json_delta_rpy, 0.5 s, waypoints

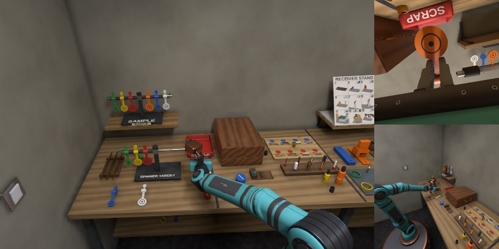R 637 -98 128, 86 -49 -13, 50 87 0, 12. Base. Camera -215 454 939, 74 -42 -52, -51 -86 -4

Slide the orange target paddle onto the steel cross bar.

{"arm": {"position": {"x": 70.8, "y": 108.7, "z": 3.1}, "rotation": {"roll": -2.2, "pitch": -2.0, "yaw": 0.3}, "grip": 0.00}, "base": {"forward": 0.0, "left": 0.1, "turn_left": 0.0}}
